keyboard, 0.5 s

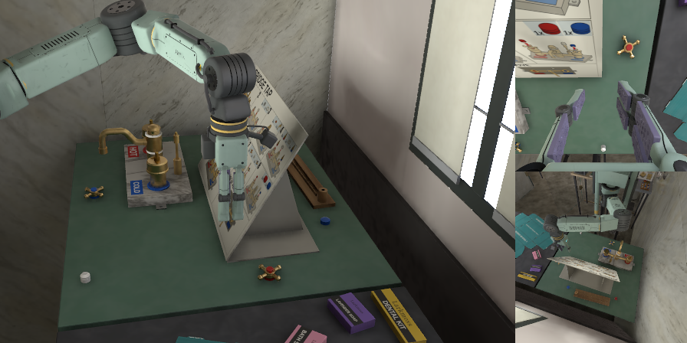R -42 561 947, -1 100 0, 21 0 -98, 49. Base. Camera 1456, 1 46 89, 100 -2 0

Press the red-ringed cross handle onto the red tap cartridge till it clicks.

> d60 f38 s62 e10
